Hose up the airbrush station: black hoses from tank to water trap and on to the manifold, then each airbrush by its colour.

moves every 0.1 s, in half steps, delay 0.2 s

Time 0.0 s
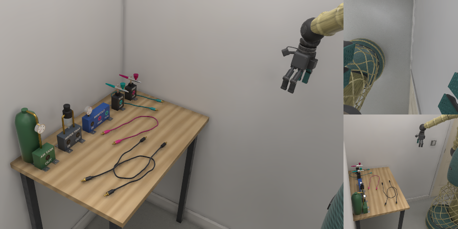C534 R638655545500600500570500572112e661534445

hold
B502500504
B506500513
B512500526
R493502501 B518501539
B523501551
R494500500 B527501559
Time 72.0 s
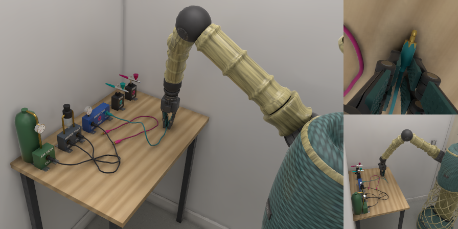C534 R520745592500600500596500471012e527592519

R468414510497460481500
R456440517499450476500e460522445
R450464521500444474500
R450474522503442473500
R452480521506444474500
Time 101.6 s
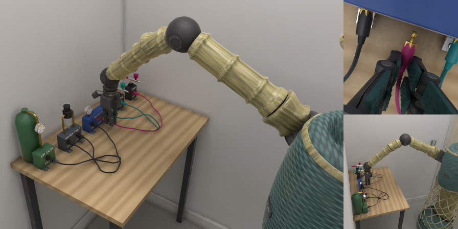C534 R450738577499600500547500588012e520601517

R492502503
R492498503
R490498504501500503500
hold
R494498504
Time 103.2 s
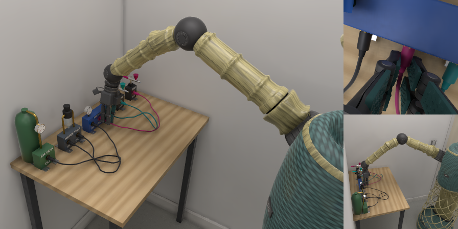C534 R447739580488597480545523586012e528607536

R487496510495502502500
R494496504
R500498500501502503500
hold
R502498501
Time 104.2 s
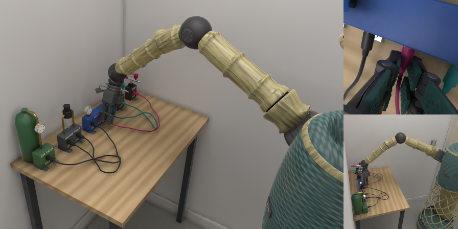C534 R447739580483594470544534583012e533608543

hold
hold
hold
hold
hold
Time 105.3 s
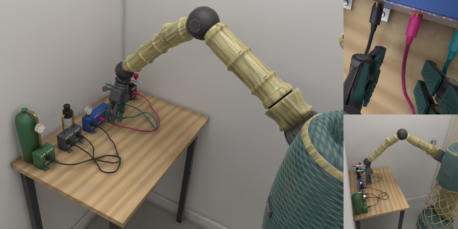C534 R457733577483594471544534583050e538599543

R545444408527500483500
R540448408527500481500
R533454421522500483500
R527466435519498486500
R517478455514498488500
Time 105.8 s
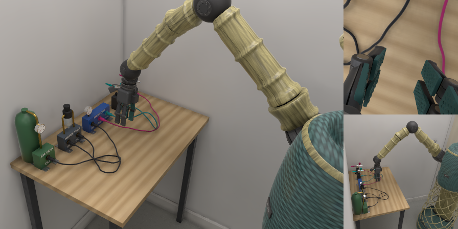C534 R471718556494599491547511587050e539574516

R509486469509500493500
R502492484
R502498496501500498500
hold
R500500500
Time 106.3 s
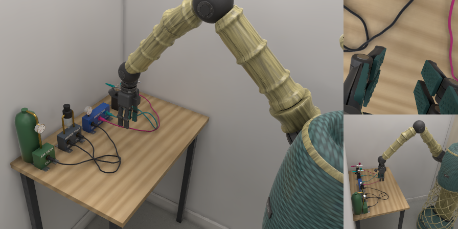C534 R474713547500600500548500588050e536567495

hold
hold
hold
hold
hold
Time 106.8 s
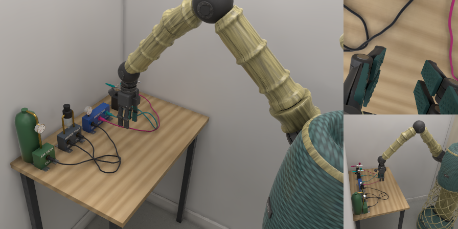C534 R474713547500600500548500588050e536567495

hold
hold
hold
hold
hold
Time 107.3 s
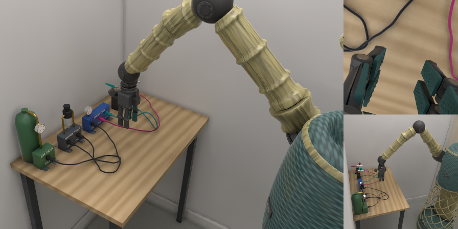C534 R474713547500600500548500588050e536567495

hold
hold
hold
hold
hold
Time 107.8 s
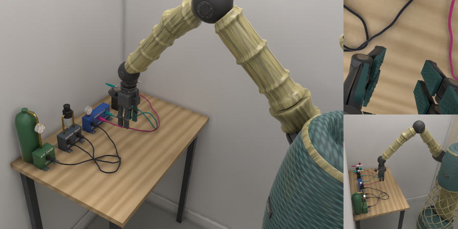C534 R474713547500600500548500588050e536567495

done
